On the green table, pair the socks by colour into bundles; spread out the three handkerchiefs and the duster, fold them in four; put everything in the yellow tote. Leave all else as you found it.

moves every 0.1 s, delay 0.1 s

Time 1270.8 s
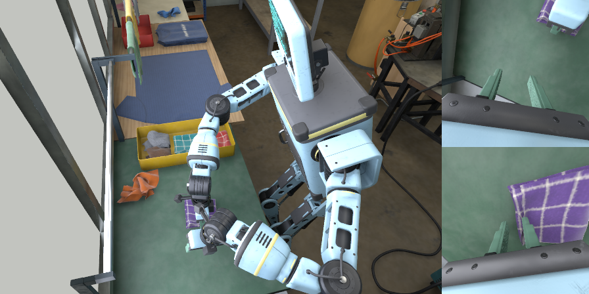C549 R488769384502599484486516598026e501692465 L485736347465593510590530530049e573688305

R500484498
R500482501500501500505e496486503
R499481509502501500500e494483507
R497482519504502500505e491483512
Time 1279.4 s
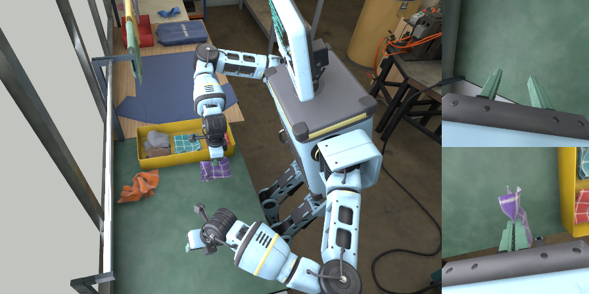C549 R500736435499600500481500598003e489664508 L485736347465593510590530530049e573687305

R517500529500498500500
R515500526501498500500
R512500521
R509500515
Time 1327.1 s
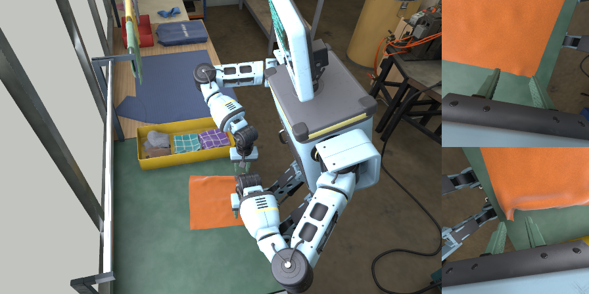C549 R529762446500600501400500490036e488685507 L527762390501600500599500512058e551700317

L472504498
L474506498500500501504
L478512499
L483516499
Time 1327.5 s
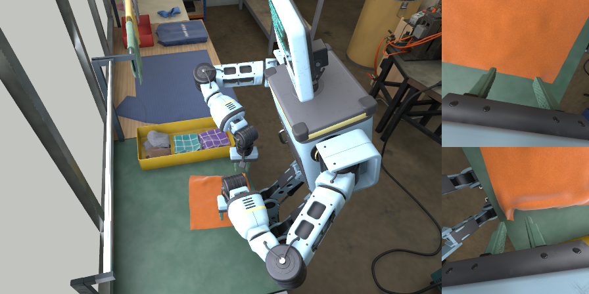C549 R529762446500600501400500490036e488685507 L515764389501600500599500512070e547700320

L488516499500500500500
L491513499
L496508499
L499502500500500500503
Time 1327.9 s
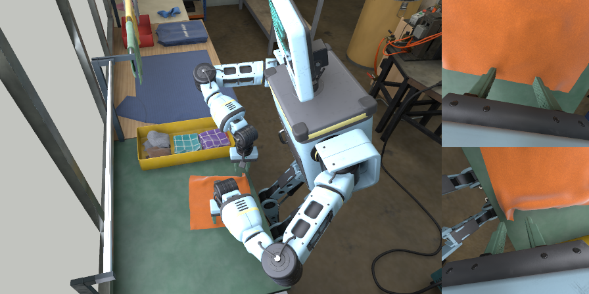C549 R529762446500600501400500490036e488685507 L509770389501600500599500512070e546703322

hold
hold
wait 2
L500501500
L500502500
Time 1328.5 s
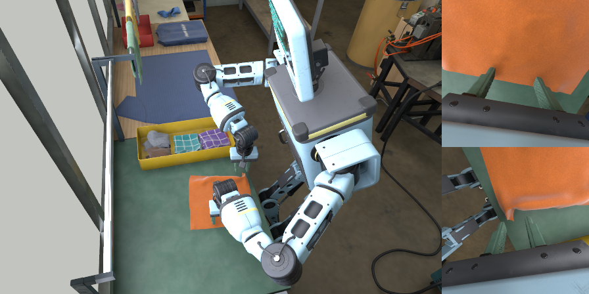C549 R529762446500600501400500490036e488685507 L509771389501600500599500512073e546703322

L500503500
L500503500
L500503500
L500503500
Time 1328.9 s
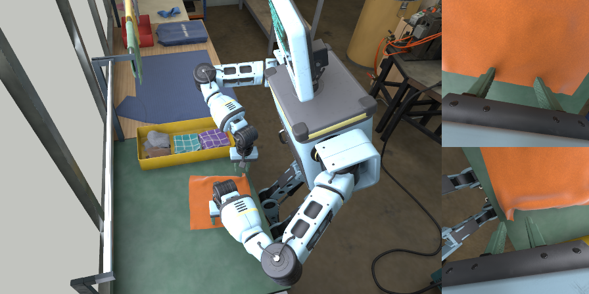C549 R529762446500600501400500490036e488685507 L509772389500600500599500512073e546704322

L500503500
L500503500
L501503498
L501503495
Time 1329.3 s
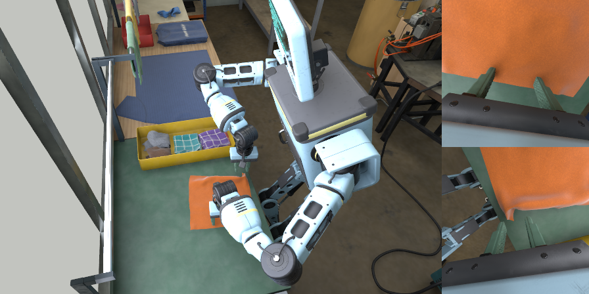C549 R529762446500600501400500490036e488685507 L509773389500600500599500512073e546704323

L501503493
L501503492
L501503492
L501503492
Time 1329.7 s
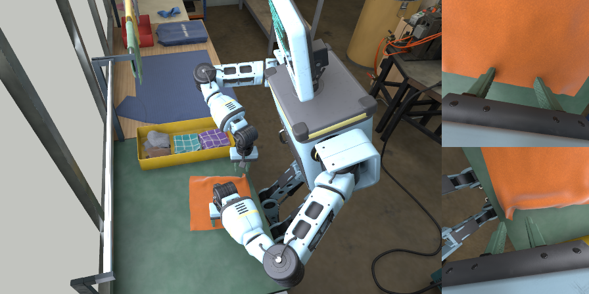C549 R529762446500600500400500490036e488685508 L509773387500600500599500511073e547704321

L502503492
L502503492
L501503492
L501503492
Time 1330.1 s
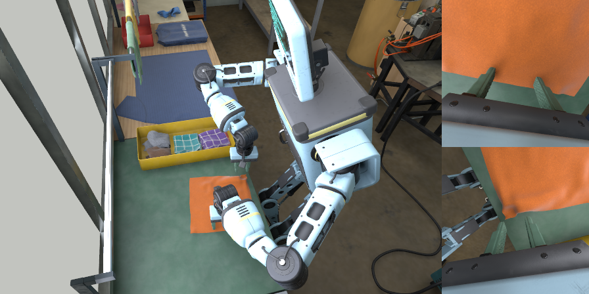C549 R529762446500600500400500490036e488685507 L509773384500600500599500511073e549703320

L501503492
L502503492
L502503492
L501503492
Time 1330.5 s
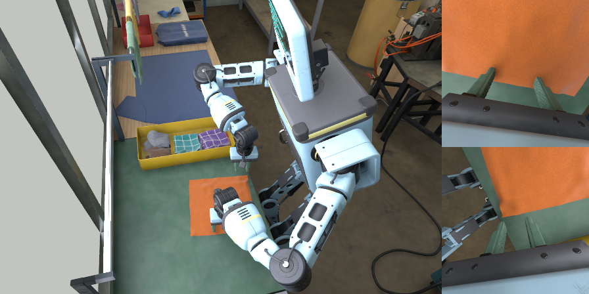C549 R529762446500600500400500490036e488685507 L509773381500600500599500511073e551703318

L501503493
hold
hold
hold
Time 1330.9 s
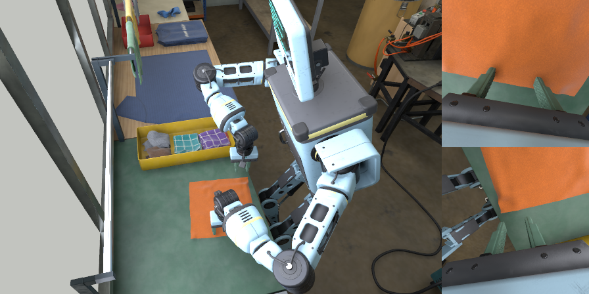C549 R529762446500600500400500490036e488685507 L510773379500600500599500512073e553702317

R494500497500500500505
R488500494500500500513
R482500491
R478501489500500500509
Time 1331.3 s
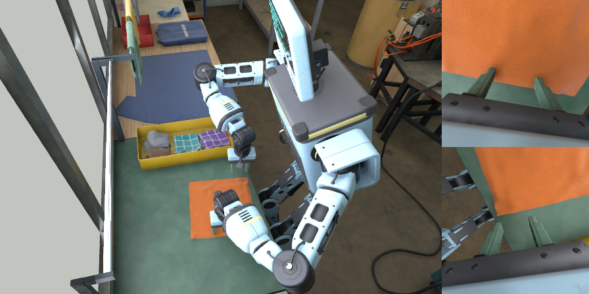C549 R526762445500600500400500490049e488685508 L510773379500600500599500512073e553702317

R476502488
R475503488500500500508
R475505489e500499498
R476508491499500500504e500500498
